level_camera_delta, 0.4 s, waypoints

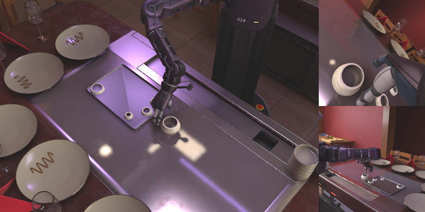R 14 1180 942, -2 100 -1, -57 -2 -82, 81, tips 13 -11 103, 20 89 104, 5 90 105, -8 34 52, -18 34 47. Base. Camera 1233, 0 77 64, 100 0 0

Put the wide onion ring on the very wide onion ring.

R360499566495508505500t500499500i500500500m500500500r500499504l501499503 B500500500
